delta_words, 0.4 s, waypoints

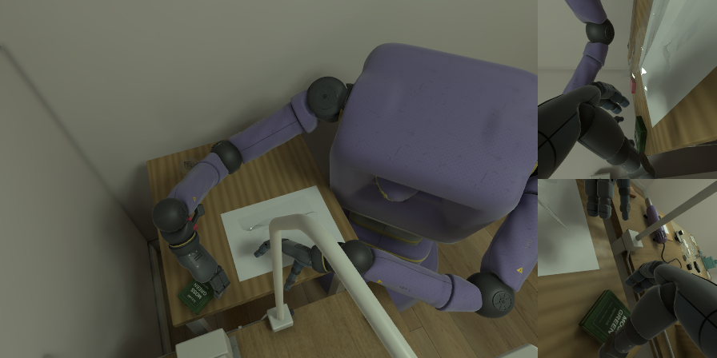R -186 788 294, -23 97 -8, 76 13 -64, 83, tips 17 -11 104, 26 92 107, 7 92 107. L -21 784 310, -66 66 -36, 62 22 -75, 83, tips 17 11 104, 26 -92 107, 7 -92 107. Camera 849, -4 81 59, 100 4 0

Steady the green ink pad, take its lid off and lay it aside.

R left 23 down 8 near 21 tipnear 1 ccw 2 tipright 10t500500500i500500500m500500500 L left 76 down 14 near 9 tipnear 12 cw 3 tipleft 5
